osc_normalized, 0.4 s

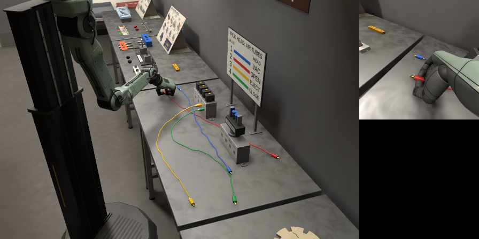R 131 617 885, -27 26 -93, 71 71 -1, 2, tips 22 39 128, 24 68 130, 8 53 83, -13 48 74. Base. Camera 956 -1050 1862, -34 77 -53, 92 38 -4

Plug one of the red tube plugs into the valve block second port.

[-0.002, 0.000, 0.085, 0.000, 0.000, 0.000, 0.99, 0.000, -0.024, 0.009, -0.002, 0.023, 0.015, 0.000, 0.001, -0.024, 0.000, 0.007, -0.024, 0.000, 0.000, 0.000]
